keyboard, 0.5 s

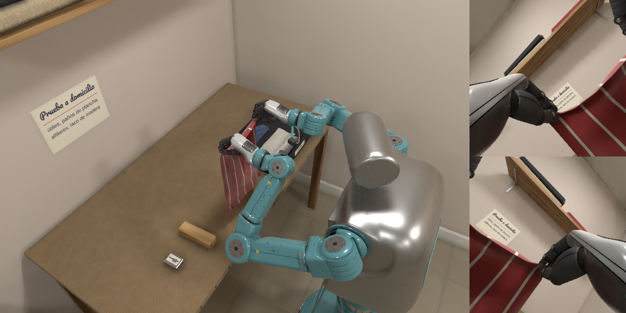R 37 770 1045, -66 62 43, -52 -78 34, 0, tips 15 41 123, 22 53 125, 5 52 124. L -74 770 873, -66 62 43, 51 79 -34, 0, tips 16 -37 126, 22 -50 125, 4 -49 126. Base. Camera 2006, -4 68 74, 100 6 0

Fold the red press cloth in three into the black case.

L> s1
